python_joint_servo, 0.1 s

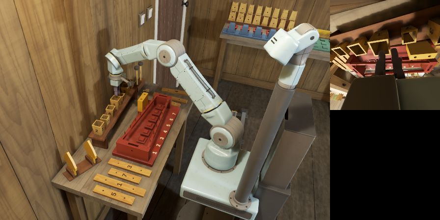R joints 17 45 7 74 -22 74 -35, 660 -125 178, 0 7 -100, 5 -100 -7, 13. Torso joints 517. Base. Camera 59 870 979, 24 -75 -62, -94 -35 5
arm.servo_j([0.290, 0.782, 0.117, 1.286, -0.379, 1.290, -0.612])
arm.gripper.move(0.013)
torso.move(0.517)
base.move(0.000, 0.000, 0.000)

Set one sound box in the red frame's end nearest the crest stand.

arm.servo_j([0.291, 0.789, 0.117, 1.289, -0.375, 1.278, -0.608])
